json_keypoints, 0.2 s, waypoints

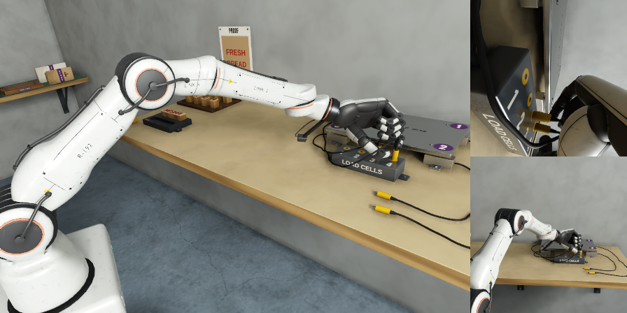R 927 -134 65, 23 -82 -53, 97 23 7, 18, tips 24 39 155, 24 94 157, 9 62 110, -14 57 94, -30 56 83. Camera 235 -638 475, 36 81 -45, 89 -45 -9
{"arm": {"points": [899.4, -36.0, 128.2, 908.8, -138.6, 63.8, 945.3, -130.1, 66.5], "thumb": [24.2, 39.2, 154.7], "index": [24.0, 94.3, 156.7], "middle": [8.7, 62.0, 109.5], "ring": [-13.8, 57.5, 93.9], "little": [-30.4, 55.7, 82.8]}}

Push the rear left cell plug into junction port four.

{"arm": {"points": [894.2, -7.9, 145.5, 903.5, -110.7, 81.5, 939.5, -102.3, 84.1], "thumb": [24.4, 39.2, 154.6], "index": [24.0, 94.1, 156.1], "middle": [8.7, 62.0, 110.5], "little": [-30.5, 55.8, 84.4]}}
